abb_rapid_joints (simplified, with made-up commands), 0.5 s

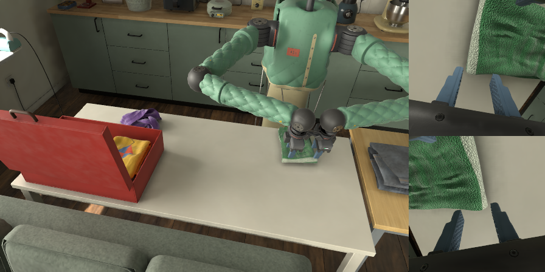R joints 84 28 -85 94 97 -100 -32, 759 -29 882, -26 -4 -96, 95 16 -26, 41. L joints 87 35 -90 100 101 -93 -16, 741 76 882, -26 -4 -97, -95 -16 26, 41. Torso joints 574. Base. Camera 1766 -191 1739, -76 -16 -64, -21 98 1
T_ROB_R: MoveAbsJ [84.2,27.8,-85.4,94.0,97.3,-100.1,-32.2], v10, fine, tool0;
T_ROB_R: g_MoveTo 41.4;
T_ROB_L: MoveAbsJ [87.3,34.7,-89.8,99.5,101.5,-92.9,-15.7], v10, fine, tool0;
T_ROB_L: g_MoveTo 41.2;
Set_torso [574.3];
Set_base [0.0,0.0,0.0];

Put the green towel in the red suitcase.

T_ROB_R: MoveAbsJ [82.3,27.6,-86.6,93.5,96.1,-98.9,-33.2], v80, fine, tool0;
T_ROB_L: MoveAbsJ [85.5,34.6,-91.1,98.9,100.7,-91.1,-15.9], v80, fine, tool0;
Set_torso [573.1];
